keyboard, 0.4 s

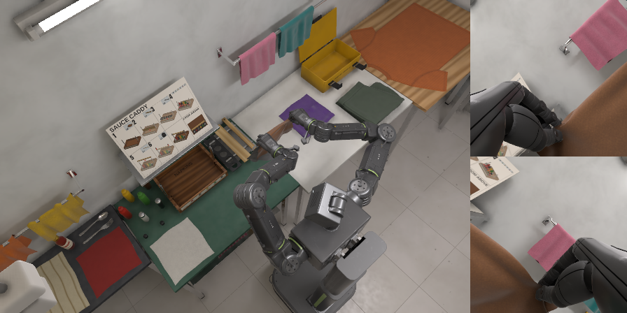R 118 1374 941, -39 79 48, -50 -62 61, 0, tips 11 30 105, 14 41 105, 3 41 106, -11 39 102, -23 40 92. L -16 1375 830, -39 79 48, 50 61 -61, 0, tips 13 -31 105, 19 -42 105, 4 -43 105, -10 -38 103, -23 -39 92. Base. Camera 1821, -9 87 48, 99 10 0

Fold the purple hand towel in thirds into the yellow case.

B -7 113 0.0
